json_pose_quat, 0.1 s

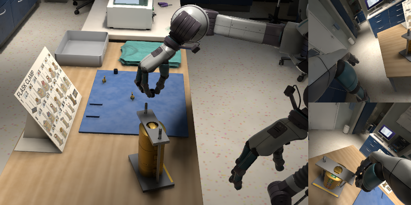R 745 56 305, 0 0 -100, 95 30 0, 12, tips 21 42 153, 34 74 155, 9 75 154. L 476 492 323, 1 0 -100, -92 -39 -1, 119, tips 22 14 152, 30 -130 154, 6 -130 154. Base. Camera 792 1243 1019, -4 -84 -54, -100 2 4
{"right": {"position": [0.745, 0.056, 0.305], "rotation": [0.001, -0.591, -0.806, 0.000], "gripper": 0.012, "thumb": [0.021, 0.042, 0.153], "index": [0.034, 0.074, 0.155], "middle": [0.009, 0.075, 0.154]}, "left": {"position": [0.476, 0.492, 0.323], "rotation": [0.002, -0.833, 0.553, -0.003], "gripper": 0.119, "thumb": [0.022, 0.014, 0.152], "index": [0.030, -0.130, 0.154], "middle": [0.006, -0.130, 0.154]}, "base": [0.000, 0.000, 0.000]}

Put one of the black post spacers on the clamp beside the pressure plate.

{"right": {"position": [0.737, 0.105, 0.315], "rotation": [0.001, -0.591, -0.807, -0.001], "gripper": 0.000, "thumb": [0.023, 0.057, 0.148], "index": [0.032, 0.066, 0.152], "middle": [0.008, 0.068, 0.151]}, "left": {"position": [0.475, 0.491, 0.322], "rotation": [0.001, -0.833, 0.553, -0.004]}}
